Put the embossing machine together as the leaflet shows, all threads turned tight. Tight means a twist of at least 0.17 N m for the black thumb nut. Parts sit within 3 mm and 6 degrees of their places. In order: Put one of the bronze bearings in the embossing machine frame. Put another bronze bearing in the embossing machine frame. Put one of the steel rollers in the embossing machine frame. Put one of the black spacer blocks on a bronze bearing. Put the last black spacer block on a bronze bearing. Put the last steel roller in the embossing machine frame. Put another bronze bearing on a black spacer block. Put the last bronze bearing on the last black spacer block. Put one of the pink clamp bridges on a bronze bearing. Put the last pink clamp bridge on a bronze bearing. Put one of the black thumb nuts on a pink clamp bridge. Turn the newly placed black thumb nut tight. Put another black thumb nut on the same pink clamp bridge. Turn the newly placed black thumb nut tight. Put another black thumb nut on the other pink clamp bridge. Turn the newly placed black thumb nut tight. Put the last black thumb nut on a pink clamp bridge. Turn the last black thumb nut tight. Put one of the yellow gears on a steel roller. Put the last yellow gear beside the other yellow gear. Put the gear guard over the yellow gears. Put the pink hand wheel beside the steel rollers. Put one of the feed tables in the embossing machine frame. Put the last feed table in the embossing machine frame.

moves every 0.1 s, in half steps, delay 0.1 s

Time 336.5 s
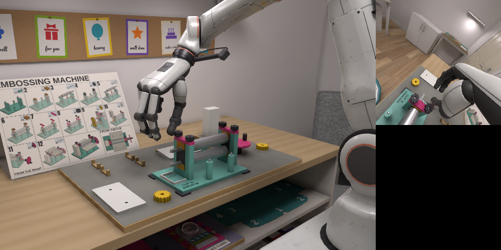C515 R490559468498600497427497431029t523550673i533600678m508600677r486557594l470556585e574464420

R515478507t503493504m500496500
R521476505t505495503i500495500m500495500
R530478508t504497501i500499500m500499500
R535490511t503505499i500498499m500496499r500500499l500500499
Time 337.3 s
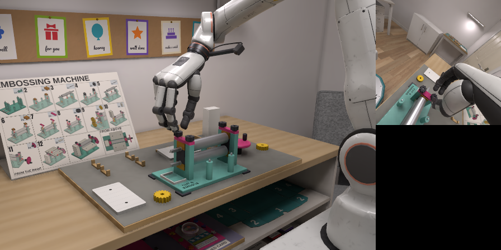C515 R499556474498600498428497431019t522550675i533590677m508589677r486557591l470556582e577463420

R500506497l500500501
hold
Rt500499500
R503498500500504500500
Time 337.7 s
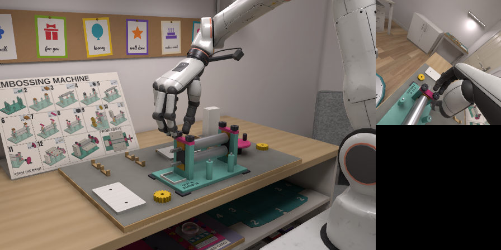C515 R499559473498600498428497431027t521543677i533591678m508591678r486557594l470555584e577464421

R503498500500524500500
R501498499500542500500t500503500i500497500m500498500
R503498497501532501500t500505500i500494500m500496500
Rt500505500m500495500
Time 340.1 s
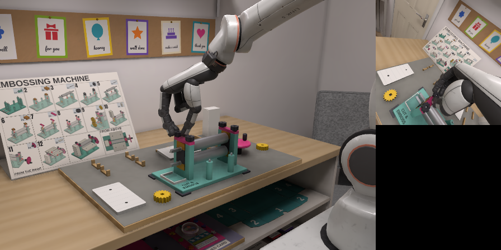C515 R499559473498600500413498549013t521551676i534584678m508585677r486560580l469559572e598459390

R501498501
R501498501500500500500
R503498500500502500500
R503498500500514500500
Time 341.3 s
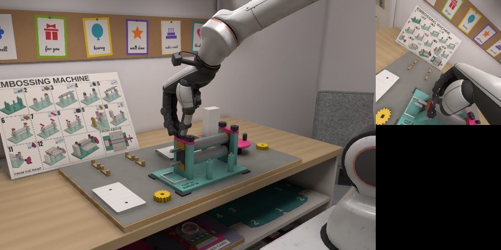C515 R499559472498600501444498583013t521551676i534585678m508585677r486561580l469559572e601459390

R500498500501554499500
R501496501501540499500
Ri497485495m500491497
hold
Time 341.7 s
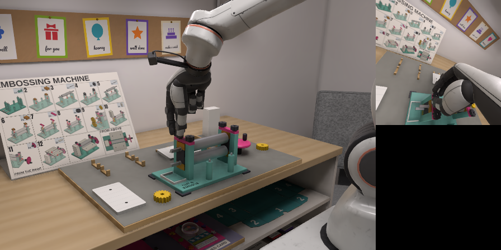C515 R499559472499600502475498597013t522550676i534584678m508584677r486561580l469559572e598459393

hold
R501498501500530500500
R501498501500562500500
R500498500499572499500
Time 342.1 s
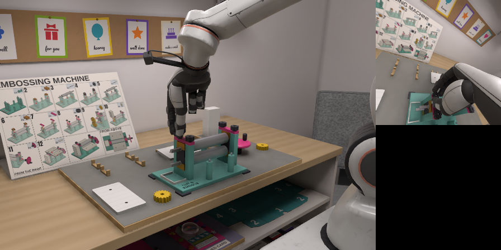C515 R499559472499600502486498599013t522550676i534585678m508584677r486561580l469559572e595458395

R499498501499574499500
R500498503499574499500
R501498501499566499500
R501498501497542497500
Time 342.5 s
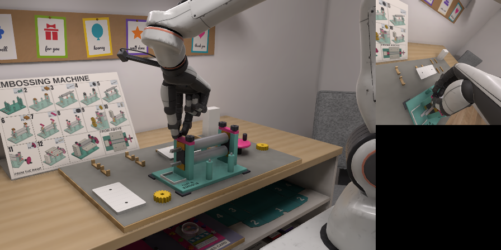C515 R498559472500600503540498591013t522550676i534584678m508584677r486561580l469559572e580460401

hold
R504498502499502499500
hold
R503498500500506500500
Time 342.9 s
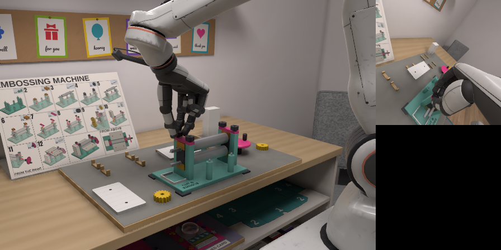C515 R498559472501600502557497582013t522550676i534584678m508584677r486561580l469559572e573461404

R504496502500534500500
R503496503499566501500
R503498503497582500500
R503498503499584499500
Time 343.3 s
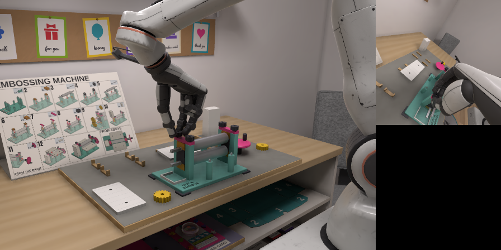C515 R498559473501600502577498564013t522550676i534584678m508584677r486561580l469559572e566464408

R503498503499584499500
R503498503497578500500
R504498502497548500500
hold
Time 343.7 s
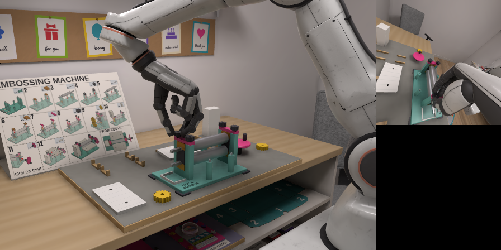C515 R498559473503600501600497507013t522550676i534584678m508584677r486561580l469559572e552472418

R504498499499502501500
hold
hold
R504498502500540500500
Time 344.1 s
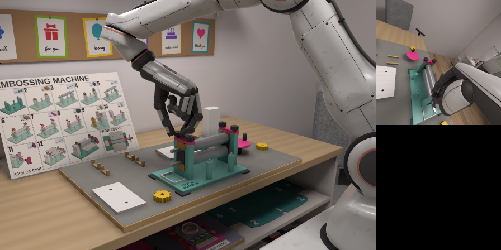C515 R498559473503600500600497500013t521550676i534584678m508584677r486561580l469559572e551473419

R506498503500582500500
R506498503499596501500
R507498502497596503500
R507498502497592503500
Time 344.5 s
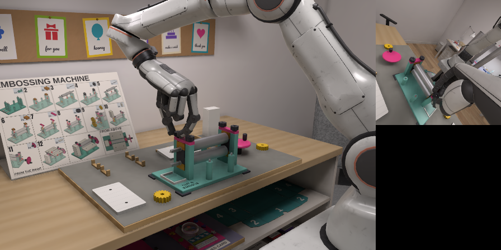C515 R498559473503600500588497453013t521550676i534584678m508584677r486561580l469559572e549477427

R507496502499586501500
R506496500499560501500
R504496499497524503500
hold
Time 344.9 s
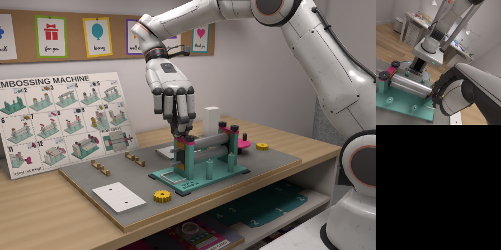C515 R498559474503600498546497411013t519550676i533583678m508585678r486561580l469559572e553478434

hold
R504496499500536503500
R504496499500566503500
R504496499500548503500
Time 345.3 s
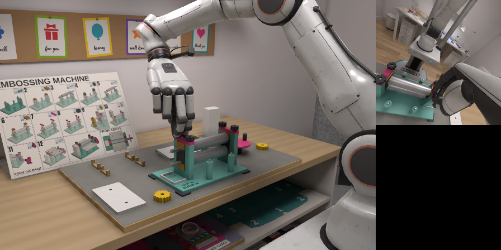C515 R498559474502600498534497406013t519550676i533583678m508585678r486561580l469559572e555477434

R501496499500516503500
hold
Rt508523492m500489495
Rt506518494i498490496m500492496
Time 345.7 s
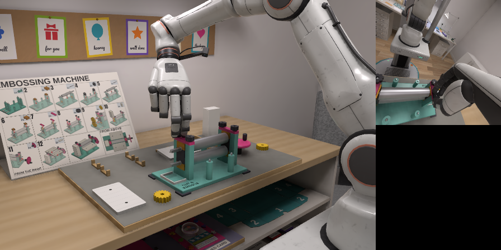C515 R499559474501600497513497401013t518550676i533583678m508586678r486561580l469559572e558475434

Rt502506499i499497499m500497499
Rt499500500i500501500m500501500
Rt499499500i500501500m500501500
Rt500499500i500502500m500502500
R501498499t500498500i500502500m500502500
Rt501495500i499506500m500505500r500499502l500499502
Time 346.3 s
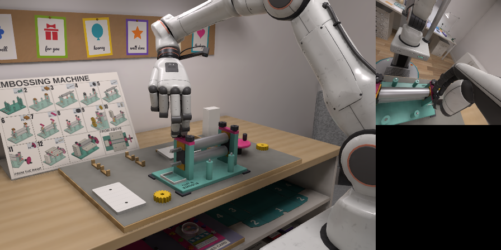C515 R499559474501600497513497401017t518548676i534585678m508588678r486561580l469559572e558475434

Rt502495500i499506500m500503500r500500505
Rt503496500r500498505l501497507
Ri500501500r500497509l501498505
hold
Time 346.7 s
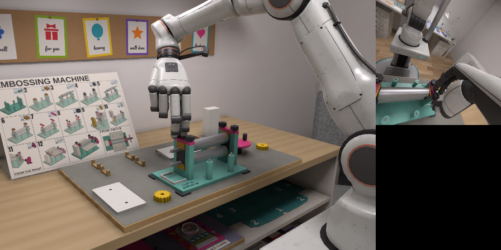C515 R498559474500600497513497401027t520543676i533591678m508591678r486560584l469557575e558475434

Rm501499500r500499507l501498504
R503498500500494500500r500500503l501498504
R501498499500464500500r500500503
R500498497500434500500l500501502
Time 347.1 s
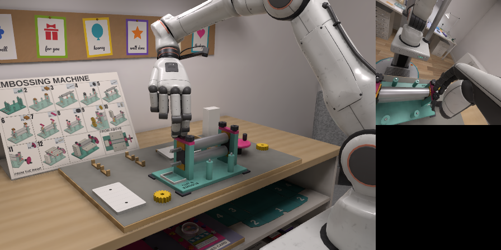C515 R499559474500600497515497401027t521542676i533591678m509591678r486557592l470554582e558475434

R500498497501420499500
R500500497501412499500l500501502
R500500497501410499500
R500500497501408499500
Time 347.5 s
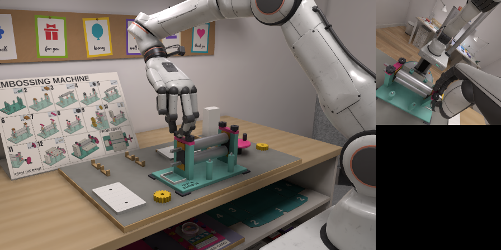C515 R498559474500600498567498426027t521542676i533591678m509590678r486557594l470555584e551478431

R502498496503404497500m500502500
R502498496503402497500
R503498497503402497500
R503498497501404499500
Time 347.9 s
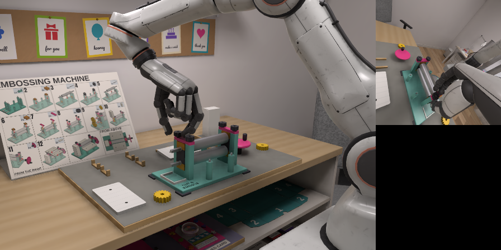C515 R498559473502600499599498488027t521542676i533591678m509591678r486557594l470555585e551474421

R503496497501404499500
R504496499503404500500
R506496497503404503500
R506496497501404501500
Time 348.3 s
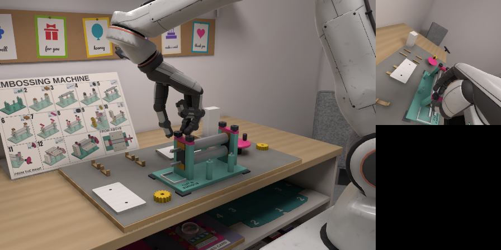C515 R498559473503600501581498558028t521542676i533591678m509591678r486557594l470555585e563465409

R504496496501404501500
R506496497503404503500
R507496499501406504500
R507498499500408503500
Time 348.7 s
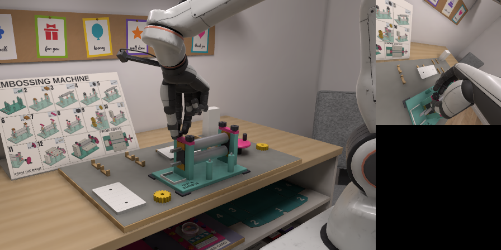C515 R498559472502600502521498598028t521542676i533591678m509591678r486557594l470555585e585459399

R504496499503426503500t500494500i500505500m500505500
R504490499504462504500t500491500i500509500m500509500
R503490497
Rt499494501
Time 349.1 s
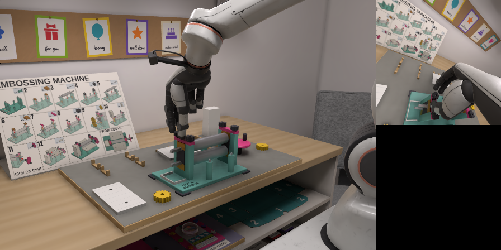C515 R499558472500600503469498595035t522539676i533595678m509596678r486557594l470555585e598459393

R503500500499502501500t499495501m500501500
R501502504t499495501
R500504506t499494500
R501504507
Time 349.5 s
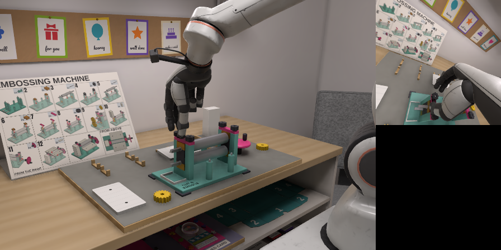C515 R499558472499600502470498595044t522535677i533600678m509600678r486557594l470555585e599459393

R501500507t498497500
R501500507t498499500
R500500506
R498500507t497502500
